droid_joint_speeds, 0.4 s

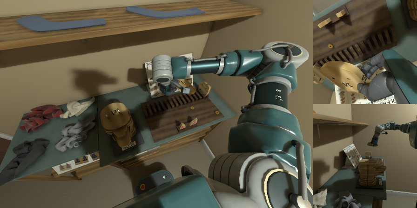R joints 102 56 -102 127 65 -98 -44, 470 -268 338, 46 -80 -38, -2 42 -91, 11, tips 15 33 124, 23 59 125, 6 58 125, -10 42 56, -22 42 51. Torso joints 806. Base. Head -20 53. Camera 123 -30 719, 56 -20 -80, -34 -94 0

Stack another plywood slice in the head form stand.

[0.18, -0.97, -0.51, -0.02, 0.16, -0.46, 0.72, 1.00, 0.000, 0.000, 0.000, 0.000, 0.000, 0.000, 0.000, 0.000, 0.000, 0.000, 0.000, 0.000, 0.000, 0.000, 0.000, 0.000, 0.000, 0.000, 0.000, 0.00, 0.00]
